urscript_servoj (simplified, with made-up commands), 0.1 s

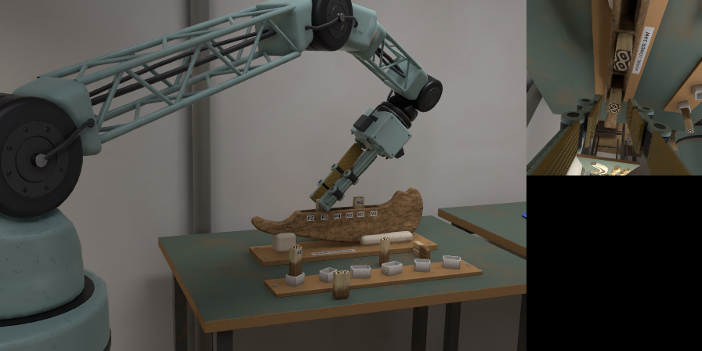R joints -34 71 44 -157 -101 31, 694 602 140, -68 2 -73, -1 -100 -1, 40. Torso joints 147. Base. Camera 88 -853 516, 29 93 -20, 96 -30 1
servoj([-0.5883, 1.2379, 0.7667, -2.7321, -1.7682, 0.5448])
rq_move(197)
set_torso([0.147])
set_base([0.000, 0.000, 0.0000])

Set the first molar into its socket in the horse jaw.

servoj([-0.5876, 1.2381, 0.7565, -2.7319, -1.7768, 0.5481])
